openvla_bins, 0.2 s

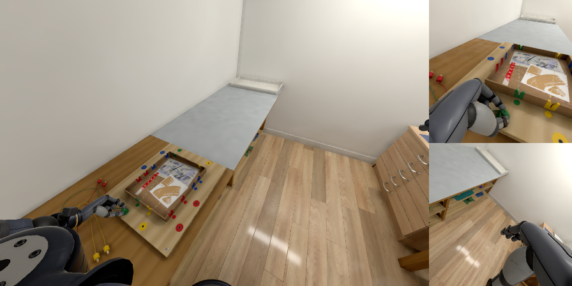R 430 1 256, 0 77 64, 34 -60 72, 96, tips 15 -12 123, 21 106 124, 4 106 125, -13 107 122, -28 104 102. L -392 282 604, 63 52 57, 15 63 -76, 3, tips 14 -34 124, 17 -58 126, 7 -45 63, -10 -43 56, -22 -42 51. Base. Head 20 40. Camera 1444, 0 -77 -64

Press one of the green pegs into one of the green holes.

128 128 128 128 128 128 255 128 128 128 128 128 128 128 128 128 128 128 128 128 128 128 128 129 129 128 128 128 0 128 124 125 129 132 125 128 128 128 128 128 128 128 128 128 128 128 128 128 128
